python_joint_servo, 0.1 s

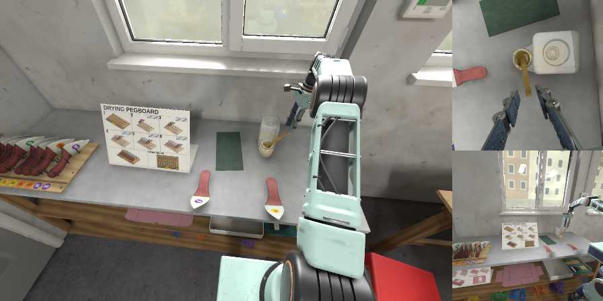R joints 8 62 -7 45 14 79 68, 679 -89 193, -6 15 -99, 99 12 -5, 36. Torso joints 408. Base. Head 6 49. Camera -2 143 761, 66 7 -75, 10 -99 0
arm.servo_j([0.145, 1.089, -0.126, 0.783, 0.249, 1.374, 1.184])
arm.gripper.move(0.036)
torso.move(0.408)
base.move(0.000, 0.000, 0.000)
head.move(0.101, 0.852)

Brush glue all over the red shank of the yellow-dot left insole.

arm.servo_j([0.142, 1.105, -0.125, 0.808, 0.252, 1.331, 1.179])
head.move(0.098, 0.850)
